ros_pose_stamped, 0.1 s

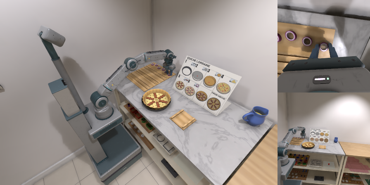R 769 -83 25, 15 3 -99, 19 -98 0, 32. Base. Camera -109 -882 820, 40 64 -65, 80 -60 -10
pose: {position: {x: 0.7691, y: -0.0833, z: 0.0248}, orientation: {x: -0.993, y: -0.093, z: -0.076, w: 0.008}}
gripper: {position: 0.0325}
base: {forward: 0.0000, left: 0.0000, turn_left: 0.000}

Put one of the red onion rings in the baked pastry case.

pose: {position: {x: 0.7580, y: -0.0870, z: 0.0492}, orientation: {x: -0.993, y: -0.091, z: -0.076, w: 0.008}}
gripper: {position: 0.0291}
base: {forward: 0.0001, left: 0.0000, turn_left: 0.000}
